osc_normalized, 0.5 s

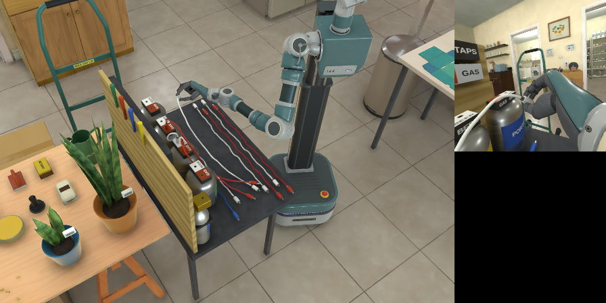R -16 -664 922, 11 -89 -44, -72 -38 58, 11, tips 13 31 124, 24 56 126, 6 58 125, -10 43 56, -22 42 51. Base. Camera 1500 -564 2334, -64 5 -77, 7 100 1

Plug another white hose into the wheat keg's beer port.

[0.274, 0.124, 0.115, -0.052, -0.539, -0.149, 1.00, 0.000, 0.000, 0.000, 0.000, 0.000, 0.000, 0.000, 0.000, 0.000, 0.000, 0.000, 0.000, 0.000, 0.000, 0.000, 0.000, 0.000, 0.000]
